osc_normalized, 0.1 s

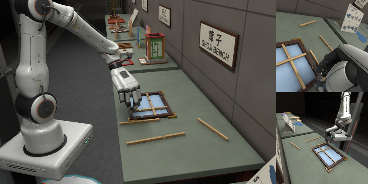R 317 344 71, -2 5 -100, 81 -59 -4, 22, tips 22 45 176, 34 88 178, 9 88 178, -14 57 94, -30 56 85. Camera 680 -669 634, -28 87 -42, 96 29 -4

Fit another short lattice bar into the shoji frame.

[-0.020, -0.089, 0.001, 0.004, 0.000, -0.150, 0.68, 0.000, 0.000, 0.000, 0.000, 0.000, 0.000, 0.000, 0.000, 0.000, 0.000, 0.000, 0.000, 0.000, 0.000, 0.000]
